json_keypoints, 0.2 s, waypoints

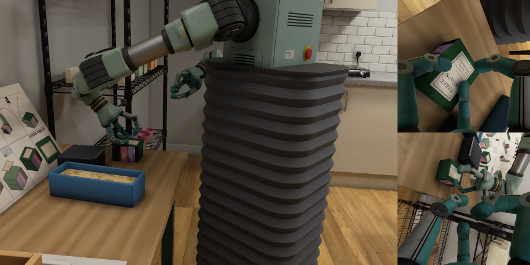R 380 71 997, 5 86 -52, 70 33 63, 10, tips 0 0 147, 16 10 108, -17 9 108. L 410 244 854, -54 -44 -71, -56 -44 70, 36, tips 0 25 132, 24 -14 134, -23 -13 134. Base. Camera -595 983 1258, 65 -70 -29, -73 -69 4
{"right": {"points": [373.6, -31.3, 1059.2, 369.4, 66.4, 988.1, 390.3, 76.3, 1006.7], "thumb": [0.0, 0.1, 146.7], "index": [16.5, 9.8, 108.5], "middle": [-16.8, 9.2, 108.2]}, "left": {"points": [475.2, 296.6, 939.8, 394.1, 231.4, 873.7, 425.6, 256.1, 834.5], "thumb": [0.0, 24.7, 132.5], "index": [23.7, -14.0, 134.0], "middle": [-22.6, -12.7, 133.9]}, "base": [0.0, 0.0, 0.000]}

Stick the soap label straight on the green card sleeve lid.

{"right": {"points": [373.7, -30.6, 1059.3, 369.4, 67.0, 988.1, 390.4, 77.0, 1006.7], "index": [16.4, 10.0, 108.7], "middle": [-17.0, 9.2, 108.2]}, "left": {"points": [474.6, 298.1, 931.8, 388.4, 230.7, 872.3, 424.7, 259.1, 824.6], "thumb": [0.0, 24.4, 132.5], "index": [28.1, -19.6, 136.8], "middle": [-28.6, -20.7, 135.9]}, "base": [0.1, 0.2, 0.000]}
